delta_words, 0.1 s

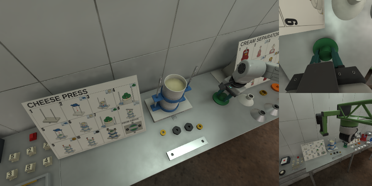R 474 640 405, 0 100 0, 50 0 -86, 38. Base. Camera 668, 0 83 56, 100 0 0

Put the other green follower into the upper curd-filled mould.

R left 1 up 6 tipaway 0 close 38 B500500500
